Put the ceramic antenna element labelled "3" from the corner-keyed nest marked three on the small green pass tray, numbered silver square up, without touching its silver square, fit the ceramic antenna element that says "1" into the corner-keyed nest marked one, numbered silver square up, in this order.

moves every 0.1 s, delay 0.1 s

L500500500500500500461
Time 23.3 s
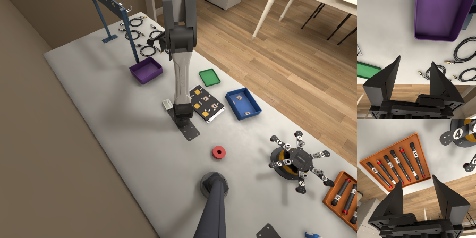C563 R656630249498600500446499584075 L486633413499600500444499583075

L506500495501500500500
L516500487503499500500
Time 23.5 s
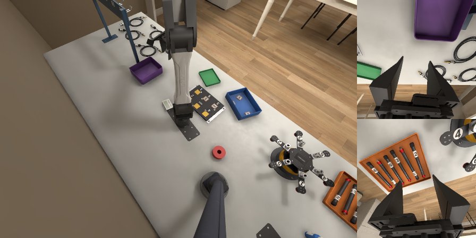C563 R656630249498600500446499584075 L486633413499600500444499583050

L529502473504498500500
L543501459504497499500
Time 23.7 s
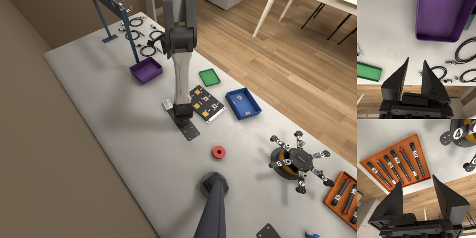C563 R656630249498600500446499584075 L487635411499600499444500583036

L551499451504496498500
L554501446504495498500
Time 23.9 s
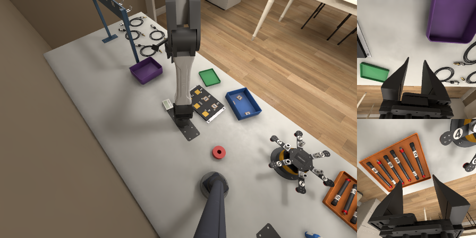C563 R656630249498600500446499584075 L493635405499600499445500583036

L553504443503493498500
L553506441502492498500
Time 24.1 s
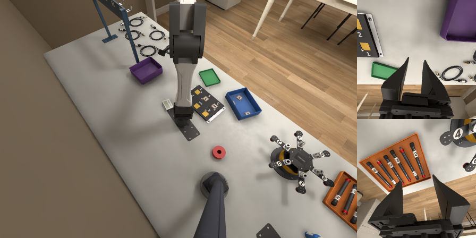C563 R656630249498600500446499584075 L503635394499600500445499583036

L553506441501491498500
L553507441
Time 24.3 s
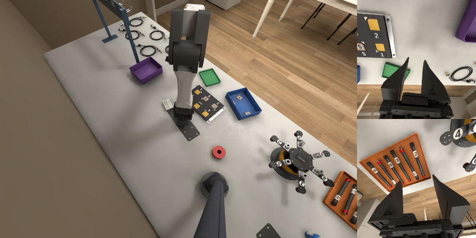C563 R656630249498600500446499584075 L509636387500600500444500583036

L553507440501490498500
L552508438500489498500
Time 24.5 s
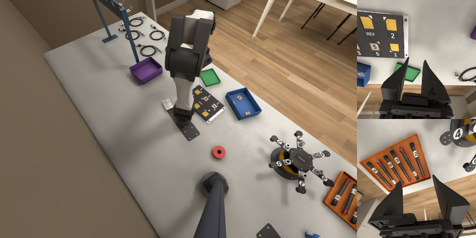C563 R656630249498600500446499584075 L519637376500600500444500583036

L552508438500488498500
L552509438500487498500
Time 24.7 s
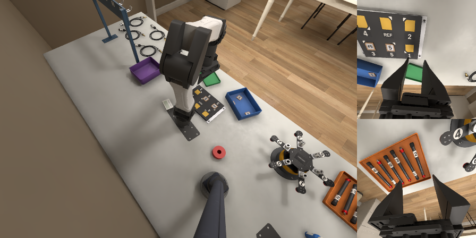C563 R656630249498600500446499584075 L524638370500600500444500583036

L550511441500487499500
L546513446499486500500
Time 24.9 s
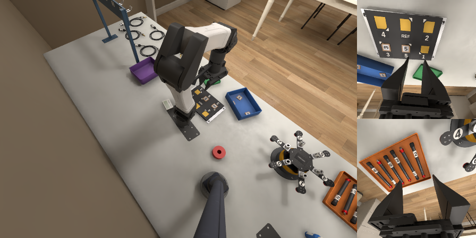C563 R656630249498600500446499584075 L534639359501600500443501582036

L535515457499487501500
L523516471
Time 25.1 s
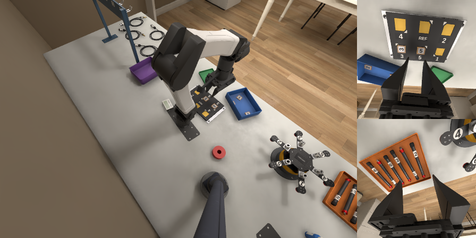C563 R656630249498600500446499584075 L539640353501600499442501582036

L512515483499489502500
hold
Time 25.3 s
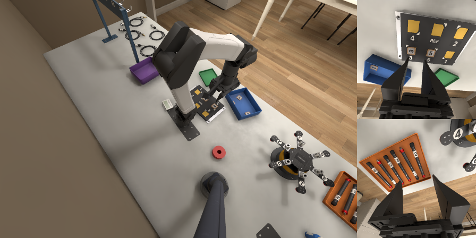C563 R656630249498600500446499584075 L542643348500600499438501578036

hold
hold
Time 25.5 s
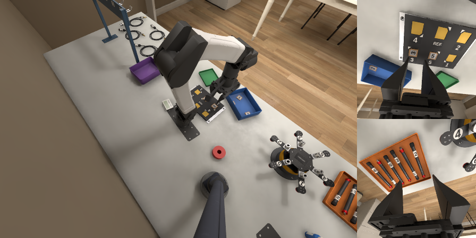C563 R656630249498600500446499584075 L542643347500600498436501576036

hold
hold
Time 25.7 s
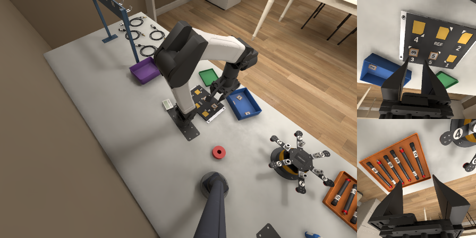C563 R656630249498600500446499584075 L543643347500600499434501575036

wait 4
L503514496498500502500
L506523494497500503500
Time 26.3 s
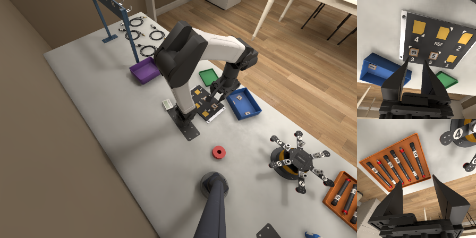C563 R656630249498600500446499584075 L543643347500600499434501575036

L506529493496500504500
L505528494
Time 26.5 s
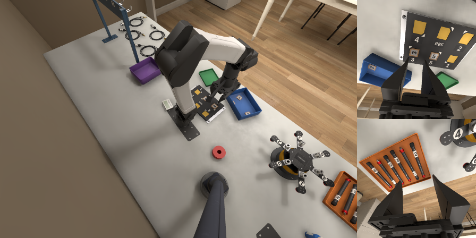C563 R656630249498600500446499584075 L543645347499600498434501575036

L505522496498499501500
L504517497
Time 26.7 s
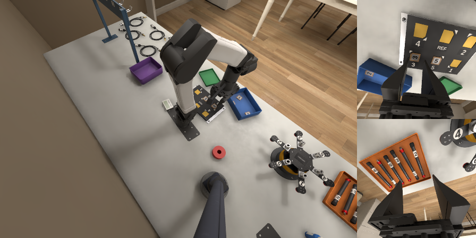C563 R656630249498600500446499584075 L543649346495600496435500576036

L504514497
L502512497499499500500
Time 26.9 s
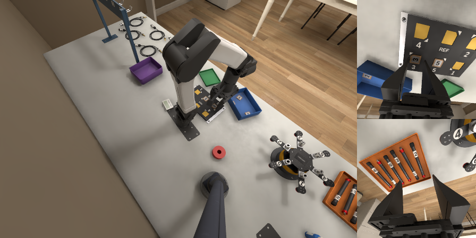C563 R656630249498600500446499584075 L544652346496600496434500575036

L501510497
L500509496498500501500
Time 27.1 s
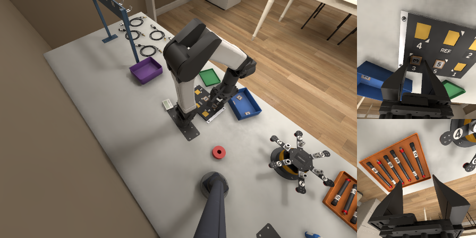C563 R656630249498600500446499584075 L544653346496600496434500575036

hold
hold
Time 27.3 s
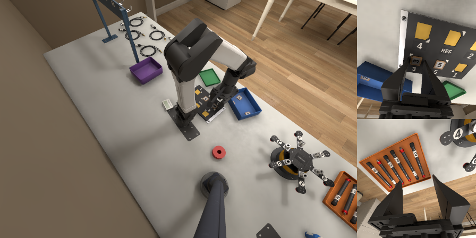C563 R656630249498600500446499584075 L544653346496600496434500575036

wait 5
L498505497499500501485
L497504498499500502500
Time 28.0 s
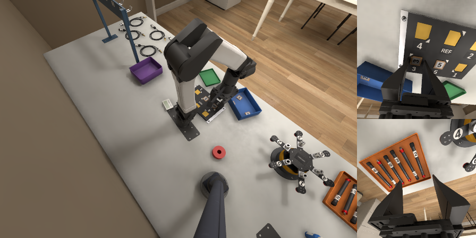C563 R656630249498600500446499584075 L544653346496600496434500575035

L495503499
L495503499499500502495
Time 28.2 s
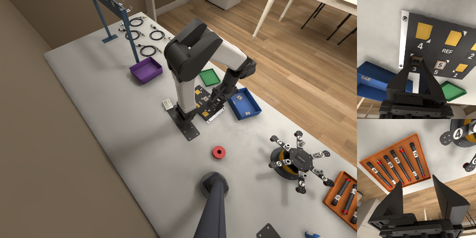C563 R656630249498600500446499584075 L544653346496600495434501575024

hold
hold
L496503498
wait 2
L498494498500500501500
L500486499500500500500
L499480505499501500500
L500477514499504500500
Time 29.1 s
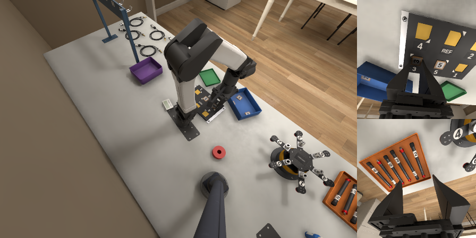C563 R656630249498600500446499584075 L544652346495600495434500575024

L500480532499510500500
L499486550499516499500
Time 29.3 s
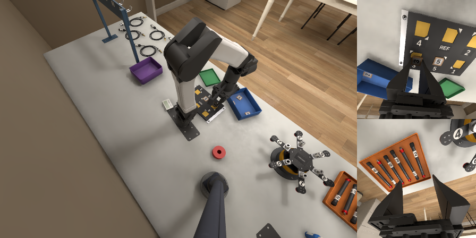C563 R656630249498600500446499584075 L544650348496600495434501575024

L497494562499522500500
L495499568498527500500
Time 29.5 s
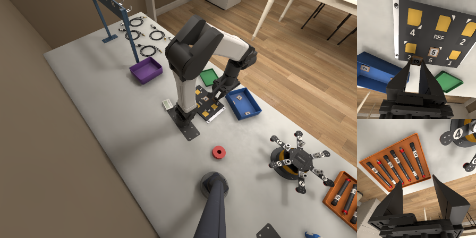C563 R656630249498600500446499584075 L545647355496600495437501578025

L494500570498531499500
L495500571498533499500
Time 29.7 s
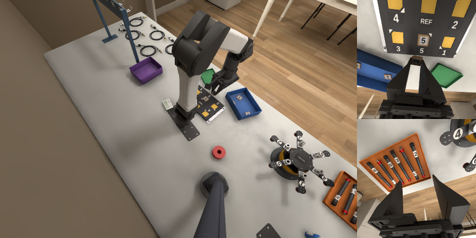C563 R656630249498600500446499584075 L544647364496600495445502583024

L496500572498533498500
L496501570498532498500
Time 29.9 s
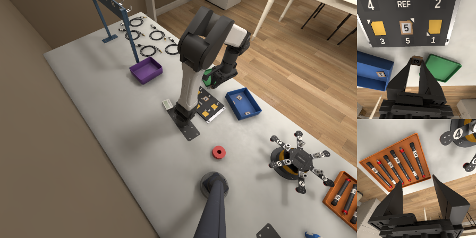C563 R656630249498600500446499584075 L544647375497600495455503589024

L496504563499529499500
L496506553499526499500
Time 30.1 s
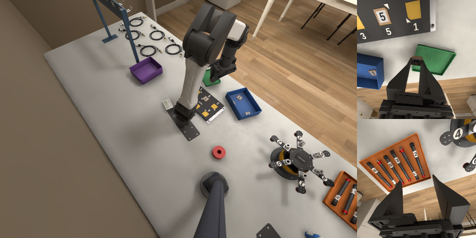C563 R656630249498600500446499584075 L544647385497600495467504594024

L496511535498520500500
L495515519498515501500
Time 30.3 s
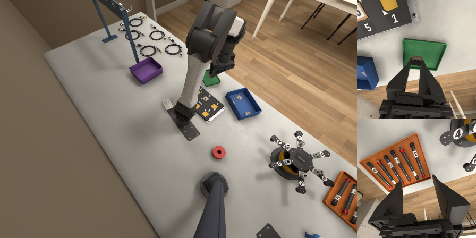C563 R656630249498600500446499584075 L544649394498600496479504598024

L496513508
hold
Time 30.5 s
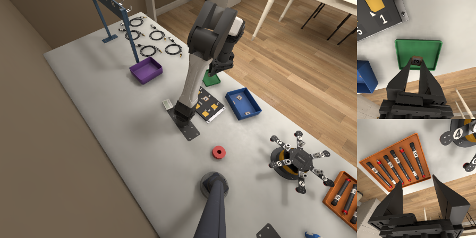C563 R656630249498600500446499584075 L543650395497600495483505599024

L498507503
hold
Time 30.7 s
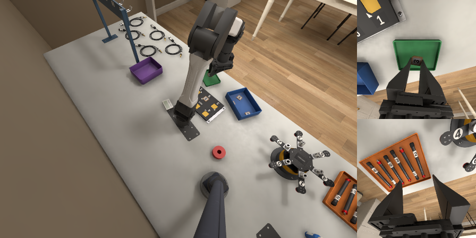C563 R656630249498600500446499584075 L543650396497600495486505599024

hold
hold
hold
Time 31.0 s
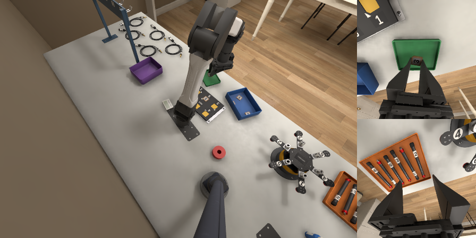C563 R656630249498600500446499584075 L544650396498600495487504599024

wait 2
L498514500499500500500
L500520500498500499500
L499524500
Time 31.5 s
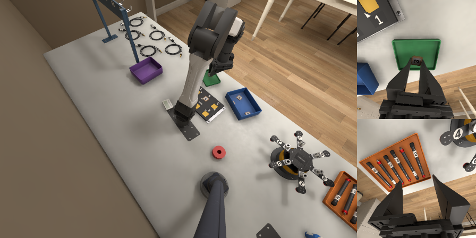C563 R656630249498600500446499584075 L544651396498600495487504599024

L499524499
L498521499
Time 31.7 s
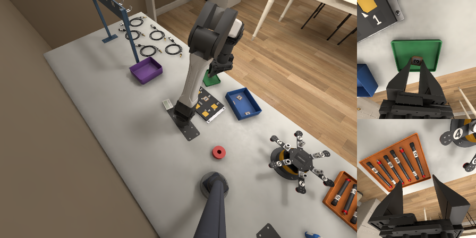C563 R656630249498600500446499584075 L544653396498600495487505599024

L498517499
L498515499
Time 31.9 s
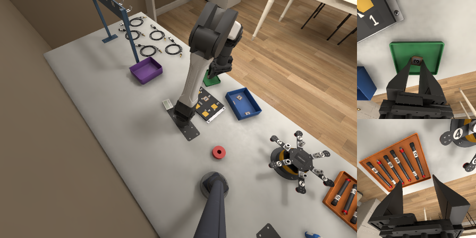C563 R656630249498600500446499584075 L543655396498600494487505599024

L498514499498500500500
hold
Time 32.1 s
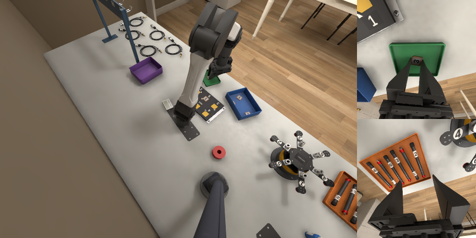C563 R656630249498600500446499584075 L543656395498600494487505599024

hold
L499508499499500500510
L500502500500500500500
L500501500
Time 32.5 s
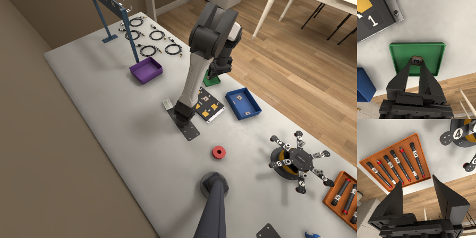C563 R656630249498600500446499584075 L543656395498600494487505599026

L500500500
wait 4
L501484498500501500500
L503469495500503499500
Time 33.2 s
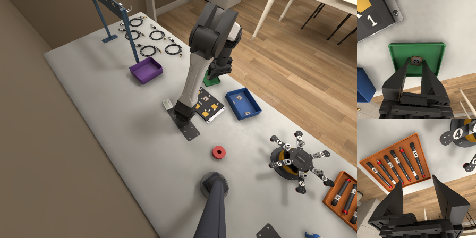C563 R656630249498600500446499584075 L543656395498600495487505599034

L510462487499509498500
L519461479500515496500
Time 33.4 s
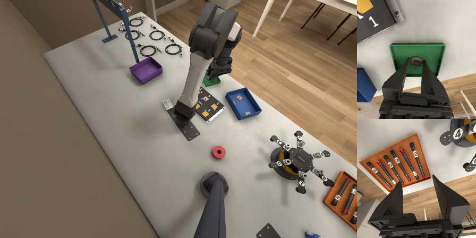C563 R656630249498600500446499584075 L543655395497600493487506599034

L529469472501522494500
L536480467500526493500
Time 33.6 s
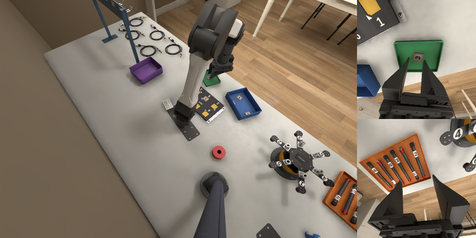C563 R656630249498600500446499584075 L545650394498600494491506599034

L536489466499528493500
L533494464498528494500
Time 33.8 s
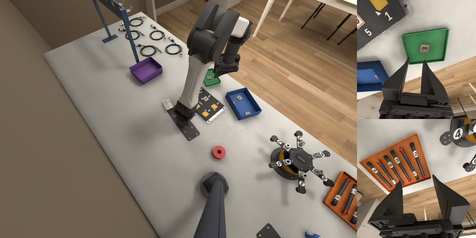C563 R656630249498600500446499584075 L550646389500600496503504600034

L529495461497528495500
L529493461496528496500
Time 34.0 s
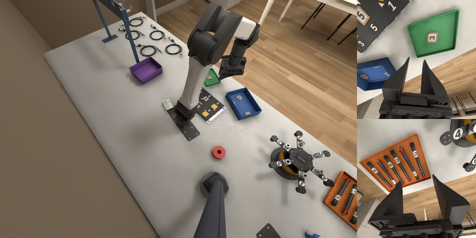C563 R656630249498600500446499584075 L557645383502600495520505598034

L532489463497528494500
L535487466498528494500
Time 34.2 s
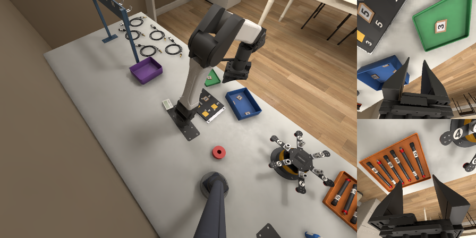C563 R656630249498600500446499584075 L560645379503600493530505595034

L536490467497529494500
L537494468496528495500
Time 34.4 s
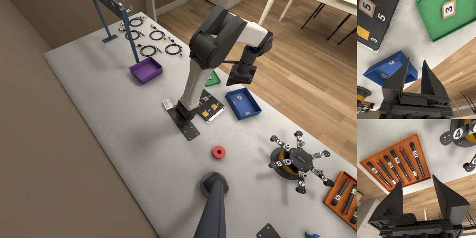C563 R656630249498600500446499584075 L566645373503600491545507589034

L536495471496527495500
L533498473496524496500
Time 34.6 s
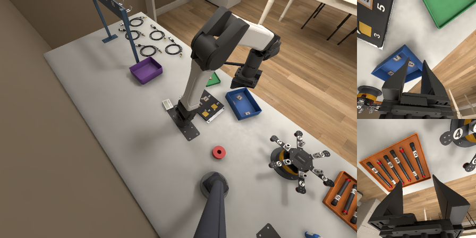C563 R656630249498600500446499584075 L569644369504599490554506584034

L528502478497520497500
L523505484498516498500
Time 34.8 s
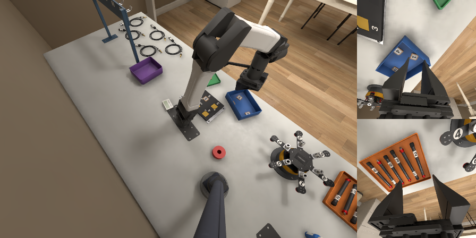C563 R656630249498600500446499584075 L575643365506599488564505577034

L513509489498511499500
L505513492498508501500
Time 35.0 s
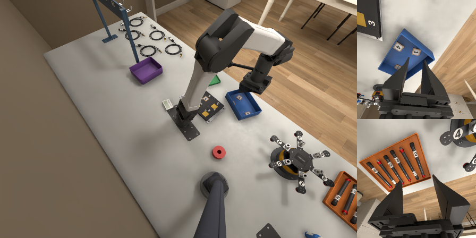C563 R656630249498600500446499584075 L578643362506599487570505571034

L502512495
hold
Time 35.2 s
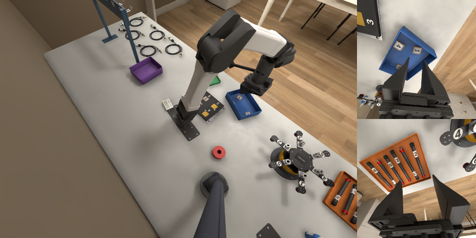C563 R656630249498600500446499584075 L579644361505599486573506568034

L499511495
hold
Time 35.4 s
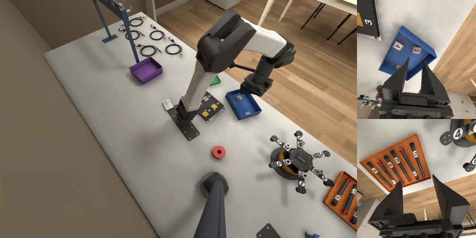C563 R656630249498600500446499584075 L579644361505599486574505567034

hold
hold
